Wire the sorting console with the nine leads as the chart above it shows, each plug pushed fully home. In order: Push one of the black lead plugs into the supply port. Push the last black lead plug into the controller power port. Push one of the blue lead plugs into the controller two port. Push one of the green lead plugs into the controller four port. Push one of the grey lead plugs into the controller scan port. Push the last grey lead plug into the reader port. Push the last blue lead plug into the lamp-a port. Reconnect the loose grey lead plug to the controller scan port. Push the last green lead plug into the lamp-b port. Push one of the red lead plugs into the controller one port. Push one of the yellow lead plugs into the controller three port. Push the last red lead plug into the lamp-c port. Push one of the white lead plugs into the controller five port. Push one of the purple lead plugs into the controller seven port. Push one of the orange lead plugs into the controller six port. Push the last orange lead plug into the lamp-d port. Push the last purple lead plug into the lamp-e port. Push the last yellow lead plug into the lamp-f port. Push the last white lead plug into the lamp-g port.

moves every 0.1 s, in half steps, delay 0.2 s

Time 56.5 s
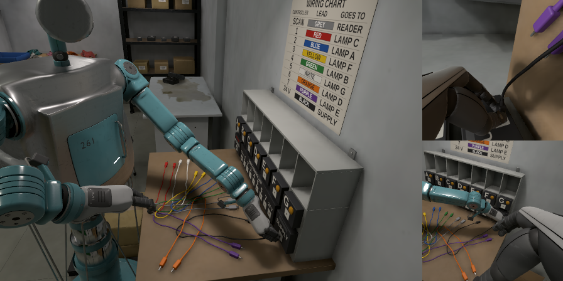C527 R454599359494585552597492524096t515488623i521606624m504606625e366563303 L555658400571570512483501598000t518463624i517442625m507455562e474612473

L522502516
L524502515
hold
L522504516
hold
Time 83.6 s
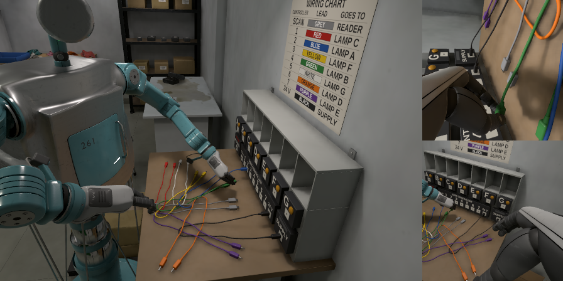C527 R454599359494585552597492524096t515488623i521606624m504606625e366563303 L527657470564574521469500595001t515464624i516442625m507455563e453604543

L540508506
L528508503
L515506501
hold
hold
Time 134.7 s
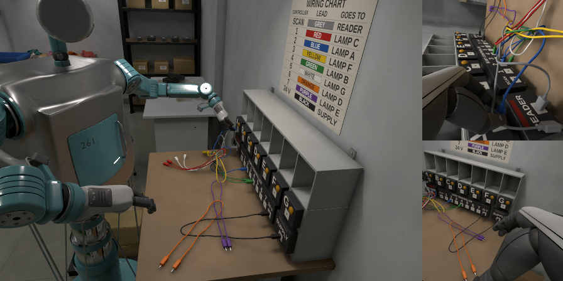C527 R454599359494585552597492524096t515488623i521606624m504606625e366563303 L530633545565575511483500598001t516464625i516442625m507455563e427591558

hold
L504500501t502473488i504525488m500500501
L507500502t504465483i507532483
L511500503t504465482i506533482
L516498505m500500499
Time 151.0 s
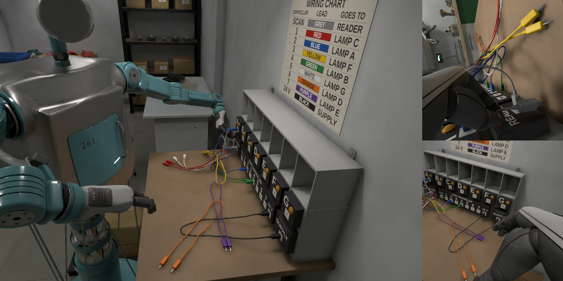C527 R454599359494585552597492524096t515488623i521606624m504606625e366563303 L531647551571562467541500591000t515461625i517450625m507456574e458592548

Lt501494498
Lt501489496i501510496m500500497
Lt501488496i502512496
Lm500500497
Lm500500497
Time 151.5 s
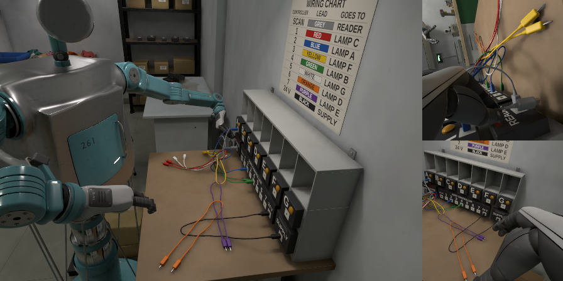C527 R454599359494585552597492524096t515488623i521606624m504606625e366563303 L531647551571562467541500591000t514459625i517449625m507456573e458592548

Lm500500497
L499500503m500500497
L492490515m500500497
L483476531m500500497
L477456531m500500497
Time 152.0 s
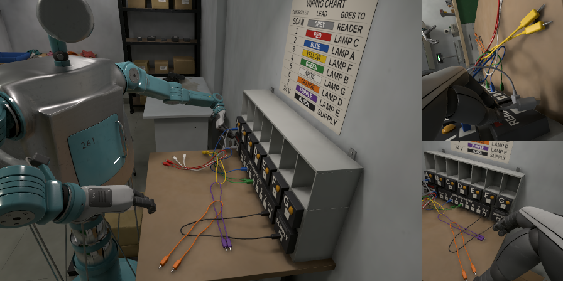C527 R454599359494585552597492524096t515488623i521606624m504606625e366563303 L531647551571562467541500591000t514458625i518449626m507456568e458592548

L473440520m500500497
L470430510m500500497
L468428500m500499498e430478536
L455450485498496501500e416506526
L437476477499490503500e393528514
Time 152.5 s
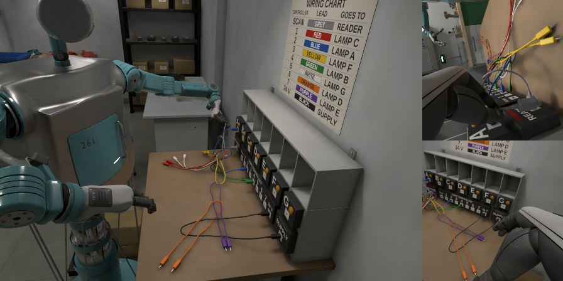C527 R454599359494585552597492524096t515488623i521606624m504606625e366563303 L524633557571562468541500591000t514458625i518449626m507456564e448586556

L426492474501486502500
L425498470501486502500
L432502461501488502500e406536483
L444504451501492502500
L458508438500496500500
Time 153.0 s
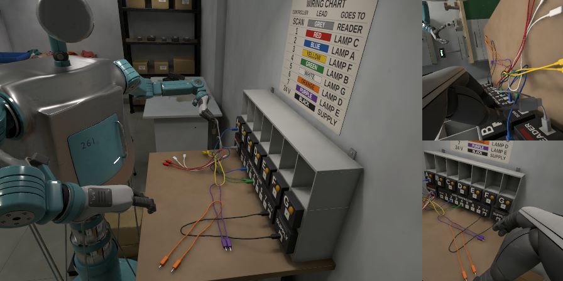C527 R454599359494585552597492524096t515488623i521606624m504606625e366563303 L508628550573564476531500595000t514458625i518449626m507455563e421591559

L470512430
L480512427
L483512430
L485510444
L488508458
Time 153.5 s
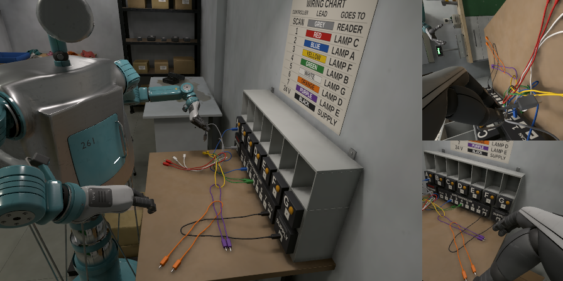C527 R454599359494585552597492524096t515488623i521606624m504606625e366563303 L499630533574564479528500596000t514458625i518449625m507455563e405597553

L494504477
hold
L499500498
hold
hold
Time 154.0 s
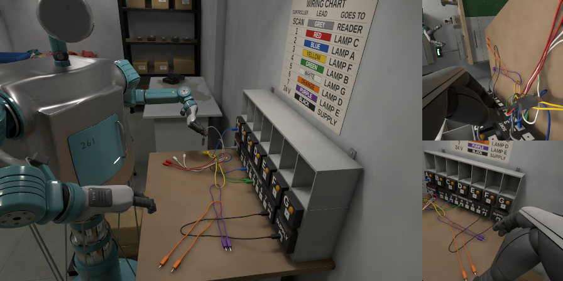C527 R454599359494585552597492524096t515488623i521606624m504606625e366563303 L497632526574564478529500596000t514458625i518449625m507455563e402599551

hold
L499506477500498500500
L497512453
L494518432500496500500
L494522420500496500500
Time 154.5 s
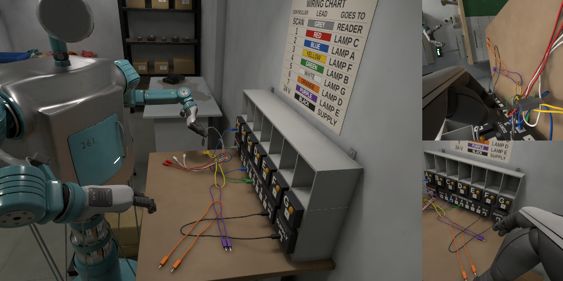C527 R454599359494585552597492524096t515488623i521606624m504606625e366563303 L497633522574564479528500596000t514458625i518449625m507455563e401599551

L494524413500496500500
L494524413498496501500
L496530417498496501500
L497538421500496500500
L499546435
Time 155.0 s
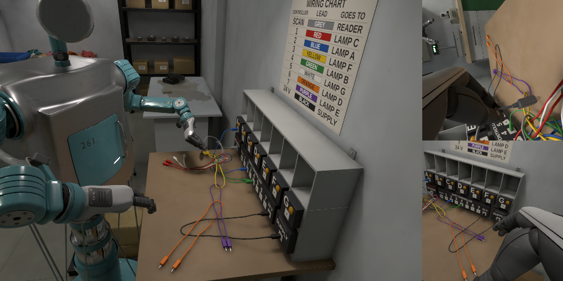C527 R454599359494585552597492524096t515488623i521606624m504606625e366563303 L496639501574564481524500597000t514458625i518449625m507455563e400602548

L500548449
L501544466
L501534477
L496530489
L491528497
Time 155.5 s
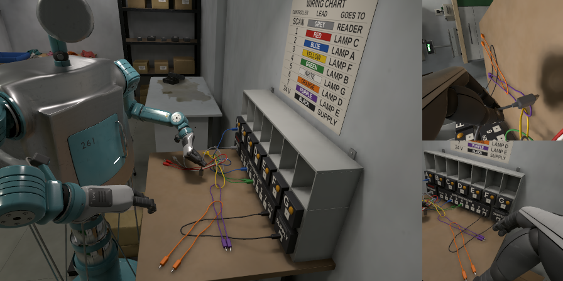C527 R454599359494585552597492524096t515488623i521606624m504606625e366563303 L496650487575564482523500597000t514458625i518449625m507455563e402609544

L486524503
L478522505
L473522507
L473522507
L473522507501500502500
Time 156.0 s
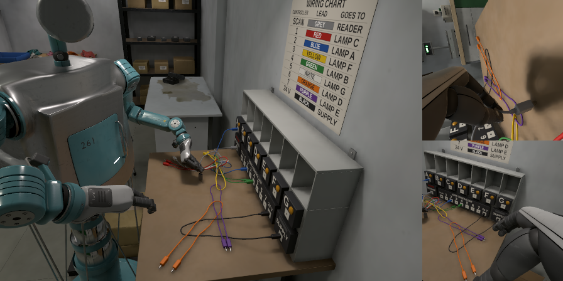C527 R454599359494585552597492524096t515488623i521606624m504606625e366563303 L493657487575564482523500597000t513458625i518450625m507455563e400610541

L473522507
L475524506500500506500
L479528507501500508500
L478524505503500508500
L477522506503500508500
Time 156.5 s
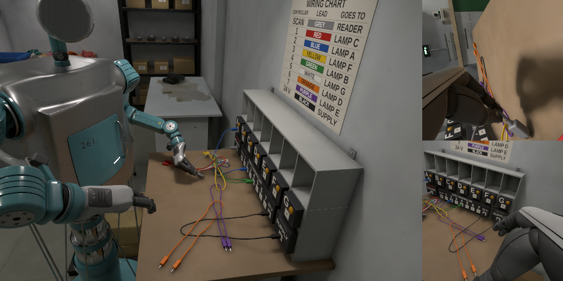C527 R454600359494585552597492524096t515488623i521606624m504606625e366563303 L486662488573566482523500597000t512458625i518450625m507455563e394609540

L478520505503500508500
L482516504502500506500
L490510501501500504500
L496504501
hold
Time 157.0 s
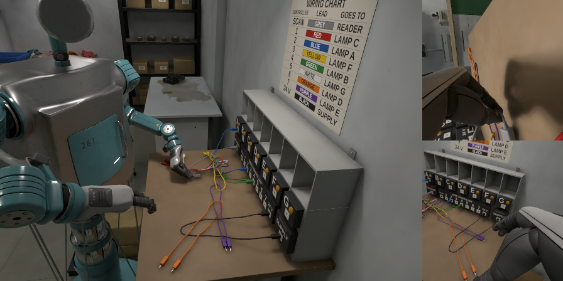C527 R454599359494585552597492524096t515488623i521606624m504606625e366563303 L480667490569570484523500597000t512458625i518450625m507455563e392608540

hold
hold
hold
hold
hold
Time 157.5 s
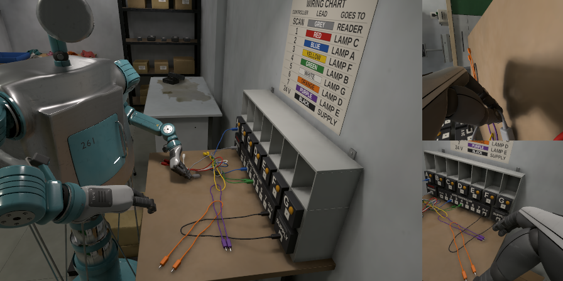C527 R454599359494585552597492524096t515488623i521606624m504606625e366563303 L480667490569571484523500597000t512458625i518450625m507455563e392608540

Li501510496
Lt504496499i500503499m500501502
Lt504509500i498488502m500500506
Lt504517500i498482501m500501510
Lt502519499i498482500m500501509
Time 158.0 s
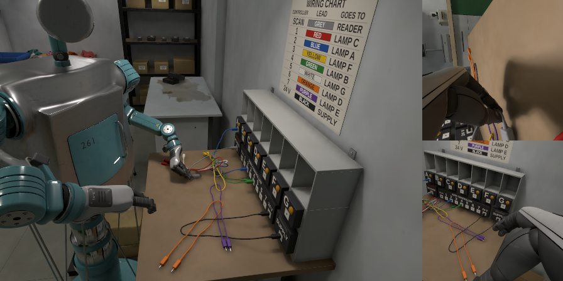C527 R454599359494585552597492524096t515488623i521606624m504606625e366563303 L480667490569571484523500597000t512458625i517449625m507456564e392608540

Lt501515499
Lt500510498
Lt501506498
hold
Lt500501500
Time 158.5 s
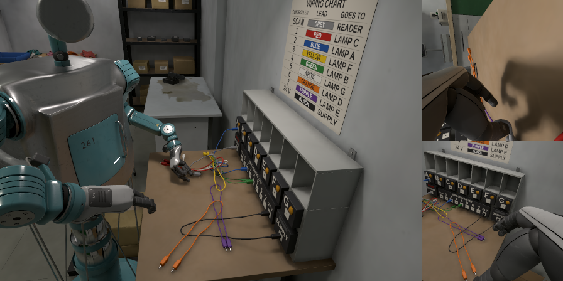C527 R454599359494585552597492524096t515488623i521606624m504606625e366563303 L480667490569571484523500597021t515479624i515430626m507457574e392608540

Lt500498501
Lt500497501
L498500501t500496501
L482498504
L466492507t500497501e466484494
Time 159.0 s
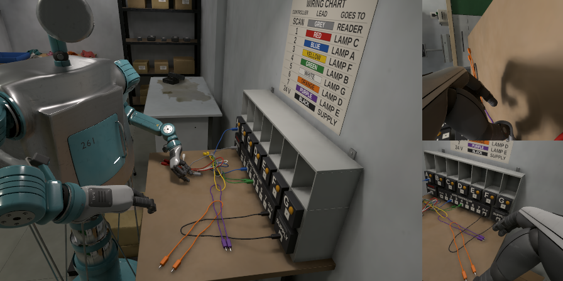C527 R454599359494585552597492524096t515488623i521606624m504606625e366563303 L480667490569571484523500597021t515479624i515430626m507457574e392608540

L465480509
L475466506
L488456502
L496454501
L500458500
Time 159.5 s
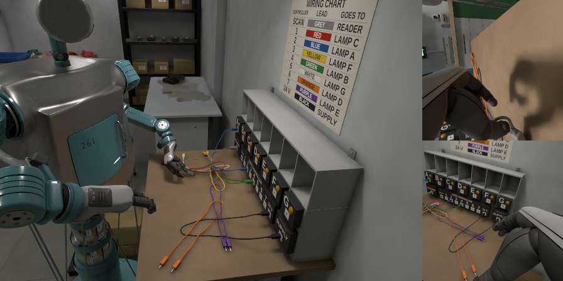C527 R454599359494585552597492524096t515488623i521606624m504606625e366563303 L474662491569571484523500597018t516476625i515430626m507457574e385603540

L500468500
L500482500
hold
hold
hold
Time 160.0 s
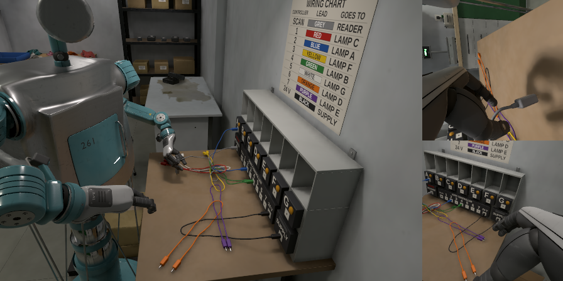C527 R454599359494585552597492524096t515488623i521606624m504606625e366563303 L473654491569571484523500597018t516476625i515430626m507457574e383599542

hold
hold
hold
hold
L489502506502492518500
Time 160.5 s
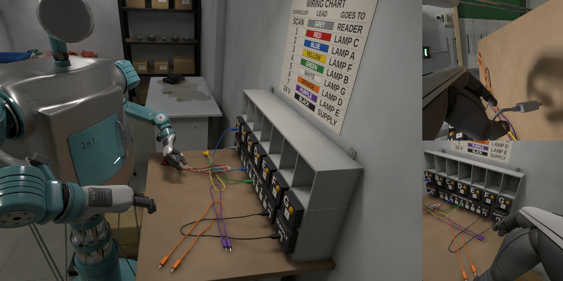C527 R454599359494585552597492524096t515488623i521606624m504606625e366563303 L473654491569571484523500597018t516476625i515430626m507457574e383599542

L479504513505482534500
L472506518507478546500
L474510517506476551500
L487520513505474553500
L505530509501474554500
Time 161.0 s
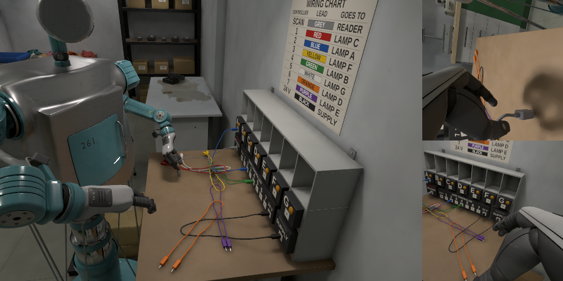C527 R454599359494585552597492524096t515488623i521606624m504606625e366563303 L468656494550586493511501599018t516476625i515430626m507457574e385596545

L513538506499476555500
L515536506497474554500
L511514509496472550500
L508486512496472544500
L503462509498476520500
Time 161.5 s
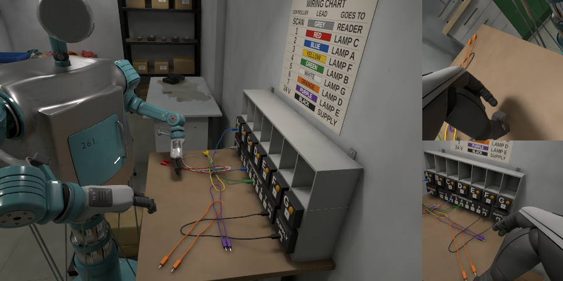C527 R454599359494585552597492524096t515488623i521606624m504606625e366563303 L468664497504600499486501599018t515476625i515430626m507457574e401602549

L499450503503482495500
L496454499503488484500
L497464499504492486500
L500482500
L500494500501498497500
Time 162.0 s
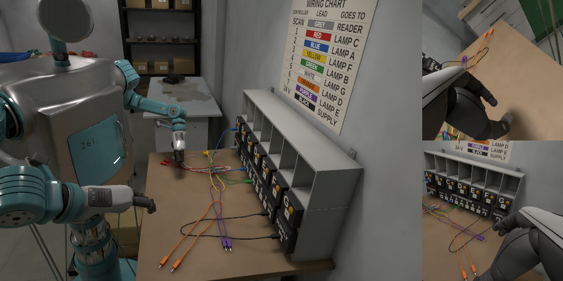C527 R454599359494585552597492524096t515488623i521606624m504606625e366563303 L468654498498600499470500595018t515476625i515430626m507457574e400600550

hold
hold
hold
hold
hold
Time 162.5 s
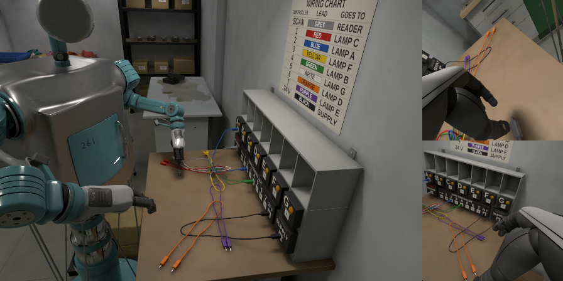C527 R454599359494585552597492524096t515488623i521606624m504606625e366563303 L468653498500600500468500595018t515476625i515430626m507457574e398600549

L503500501498510494500
L503502503496522489500
L504502507496534482500
L507502508497542478500
L508504510496548474500
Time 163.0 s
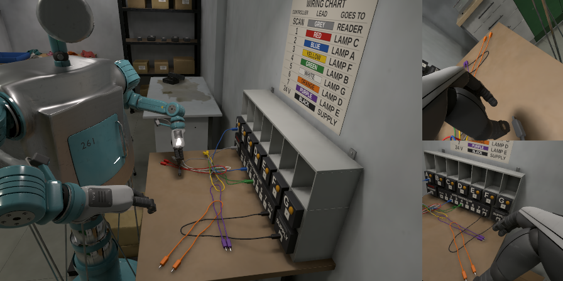C527 R454599359494585552597492524096t515488623i521606624m504606625e366563303 L468653498504600498475502597018t515476625i515430626m507457574e398599550

L509504509493552473500
L509504509492554471500
L510504511494554470500
L510504511494554470500
L510504511494556470500
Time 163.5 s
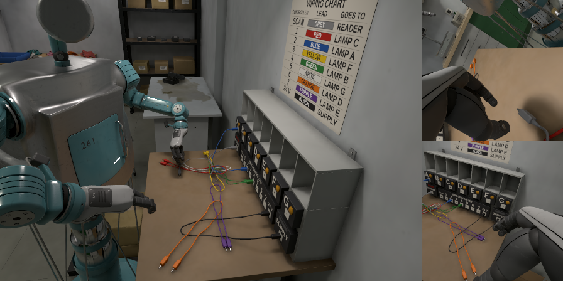C527 R454599359494585552597492524096t515488623i521606624m504606625e366563303 L471653500524596488520508598018t515476625i515430626m507457574e402598552

L510506511493556473500
L509508509492554475500
L507514508487556479500
L504520507484556484500
L504522505484554489500
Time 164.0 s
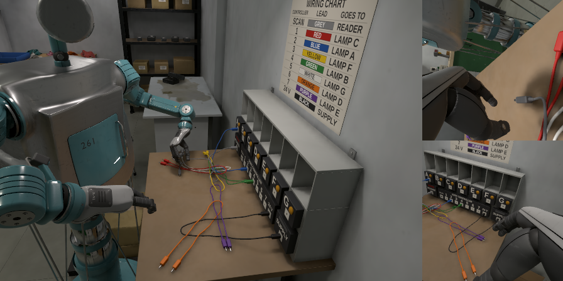C527 R454599359494585552597492524096t515488623i521606624m504606625e366563303 L474655503536586463569501572018t515476625i515430626m507457574e410598554

L504522505484550491500
L503522503486542490500
L503522501489534493500
L501524502494520496500
L500528500499508498500
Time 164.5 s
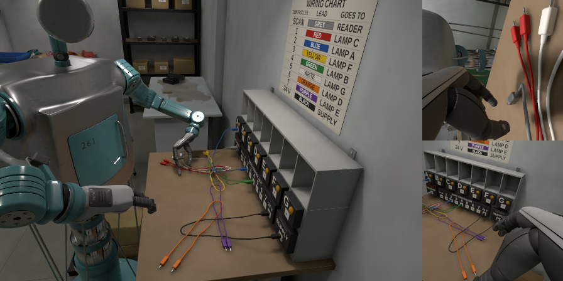C527 R454599359494585552597492524096t515488623i521606624m504606625e366563303 L475660503524576440593501538018t515476625i515430626m507457574e423600554

L497524499
L500514500
L501508502500500500500
L503506501
L506504500
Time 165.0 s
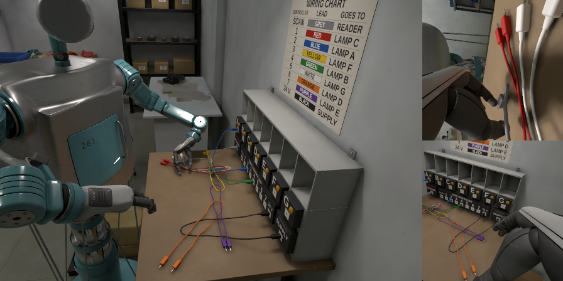C527 R454599359494585552597492524096t515488623i521606624m504606625e366563303 L474665503519574436596500529018t515476625i515430626m507457574e427602552

L511504501
L515504499i501502499
L515502501
L515504501
L515504501i501503500
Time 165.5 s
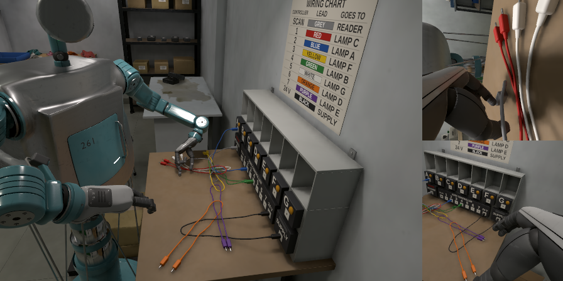C527 R454599359494585552597492524096t515488623i521606624m504606625e366563303 L476666503518574435596501528019t515476625i514428626m507457574e429602552

L513502502
L509498501
L502486499i500499500
L496476499
L483470499e478488511
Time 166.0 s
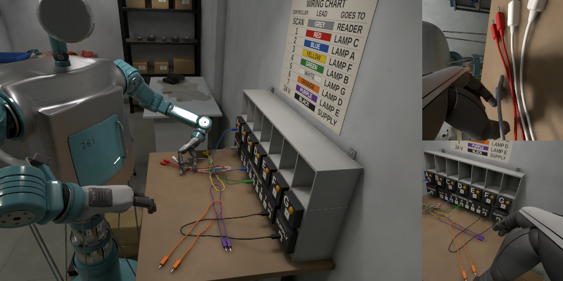C527 R454599359494585552597492524096t515488623i521606624m504606625e366564303 L480666503519574436596500529017t515476625i516432625m507457574e432603551

L474470498e472488511
L480480498
hold
hold
hold
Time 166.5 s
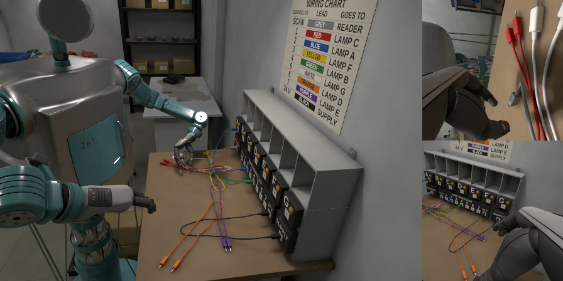C527 R454599359494585552597492524096t515488623i521606624m504606625e366563303 L475659503519574436596500529017t515476625i516431625m507457574e427600554

hold
L499510503
L499520503
L499524503
L498524501
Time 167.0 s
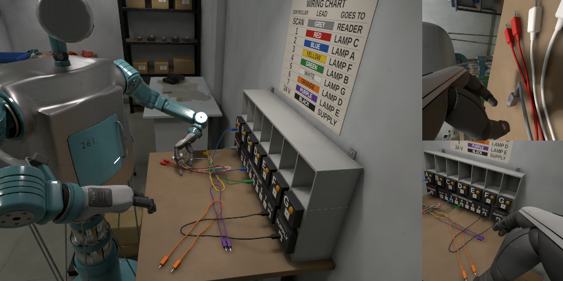C527 R454599359494585552597492524096t515488623i521606624m504606625e366563303 L475661503519574436596500529017t515476625i516431625m507457574e427600553

L500522500
L500516500
L500510500
L500506500502500499500
hold
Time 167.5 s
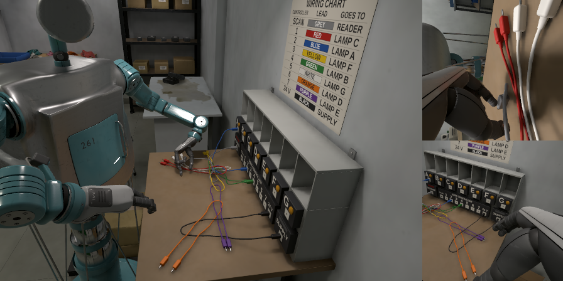C527 R454599359494585552597492524096t515488623i521606624m504606625e366563303 L475665503519574435596500529017t515476625i515431625m507457574e428602552

L502506499i500499501
hold
L500506500
hold
L502508499
L506508500
L511510501i501500500
L513508500
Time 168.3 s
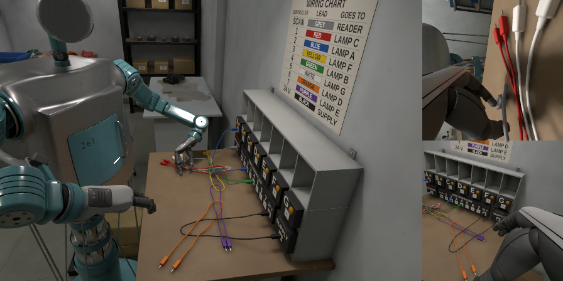C527 R454599359494585552597492524096t515488623i521606624m504606625e366563303 L476666503519574435596500528018t515476625i514430625m507457574e428602552

L515508499503500497500i502502500
L515510501i502504500
L515510501i503506500
L513512502i503509499
L513514502i504510499
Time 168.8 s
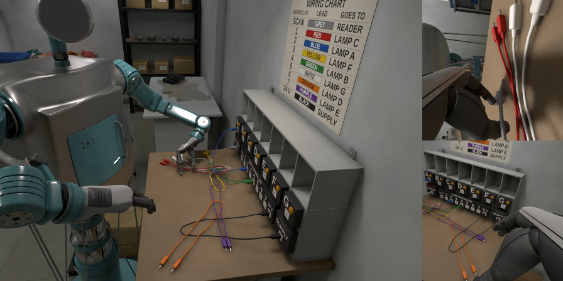C527 R454599359494585552597492524096t515488623i521606624m504606625e366563303 L478666504518574436596500528021t515476625i513424626m507457574e431603551

L511516501i504511499
L506508498i501503500
Li499498500
Li498496500
hold
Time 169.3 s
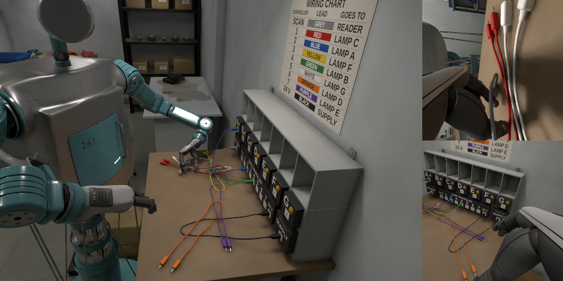C527 R454599359494585552597493524096t515488623i521606624m504606625e366564303 L481668504519575436596500528016t515476625i517434625m507457574e433604550

hold
L498478501i500501500
L494460500497502499500i500501500
L472464497489506497500
L454480494480510498500
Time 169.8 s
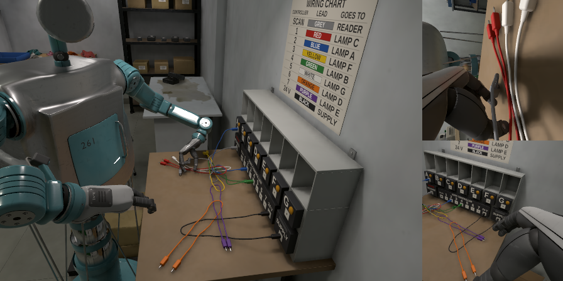C527 R454599359494585552597492524096t515488623i521606624m504606625e366563303 L481666504519575436596499528017t516476625i515430625m507457574e432603551

L452492495480508498500
L465496495484506497500
L480500496491504499500
hold
hold
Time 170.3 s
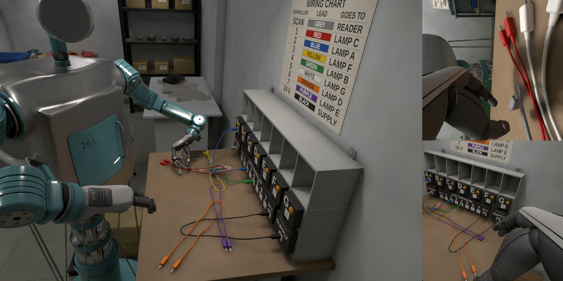C527 R454599359494585552597492524096t515488623i521606624m504606625e366563303 L471660502517565426597500523017t516476625i515431625m507457574e424601553

hold
L500522500497504499500e504516488
L499544503495506497500
L497548503496506499500
L498536501497504499500
